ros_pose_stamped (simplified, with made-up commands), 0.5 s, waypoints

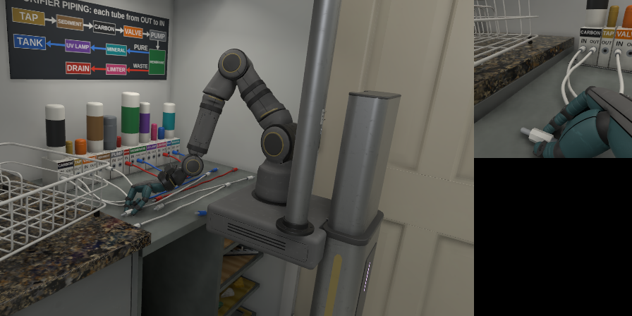R 398 236 12, -8 70 -71, 99 11 0, 5, tips 13 26 105, 13 51 106, 6 36 62. Base. Camera -332 924 447, 49 -84 -26, -85 -52 9
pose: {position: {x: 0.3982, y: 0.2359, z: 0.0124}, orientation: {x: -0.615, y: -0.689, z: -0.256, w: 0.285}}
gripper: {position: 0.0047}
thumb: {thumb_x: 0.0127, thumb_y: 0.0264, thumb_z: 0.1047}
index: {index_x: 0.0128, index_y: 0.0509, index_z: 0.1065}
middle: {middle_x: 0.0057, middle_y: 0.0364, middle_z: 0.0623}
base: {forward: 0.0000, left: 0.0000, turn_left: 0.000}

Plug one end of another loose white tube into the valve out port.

pose: {position: {x: 0.4353, y: 0.2177, z: 0.0672}, orientation: {x: -0.703, y: -0.593, z: -0.301, w: 0.252}}
gripper: {position: 0.0000}
thumb: {thumb_x: 0.0147, thumb_y: 0.0460, thumb_z: 0.0977}
index: {index_x: 0.0162, index_y: 0.0305, index_z: 0.0988}
middle: {middle_x: 0.0057, middle_y: 0.0364, middle_z: 0.0583}
